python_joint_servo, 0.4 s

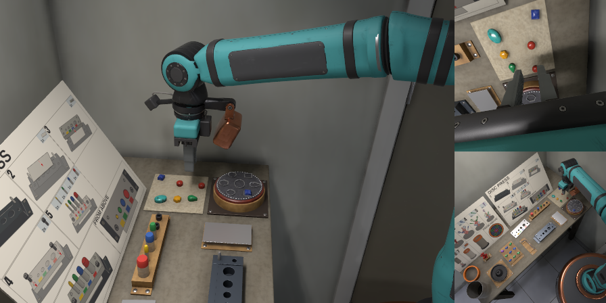R joints 6 1 105 0 74 160, 655 -66 77, 0 0 -100, 24 -97 0, 23. Camera 331 665 619, 26 -80 -54, -94 -33 3
arm.servo_j([0.112, 0.020, 1.835, 0.003, 1.287, 2.784])
arm.gripper.move(0.023)

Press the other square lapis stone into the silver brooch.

arm.servo_j([0.111, 0.155, 1.743, 0.007, 1.237, 2.821])
